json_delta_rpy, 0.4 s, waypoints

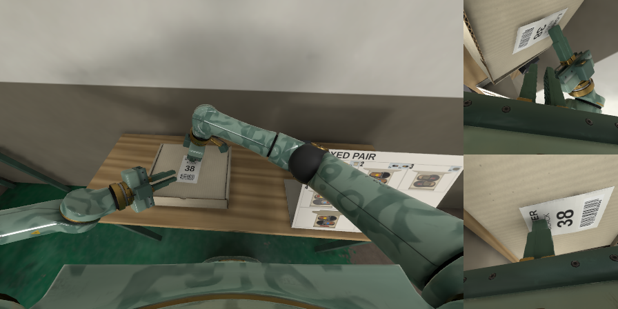R 476 150 893, 1 38 -93, -100 4 0, 0. L 371 191 945, 63 -65 -42, 63 11 77, 12. Base. Head 0 53. Camera 135 0 1377, 60 0 -80, 0 -100 0

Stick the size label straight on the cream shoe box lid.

{"right": {"position": {"x": 0.4, "y": -0.8, "z": -4.4}, "rotation": {"roll": 0.0, "pitch": 0.5, "yaw": -0.5}}, "left": {"position": {"x": 5.4, "y": 18.9, "z": 5.3}, "rotation": {"roll": 2.9, "pitch": 0.5, "yaw": 1.0}, "grip": 0.36}, "base": {"forward": 0.0, "left": -0.1, "turn_left": 0.0}}
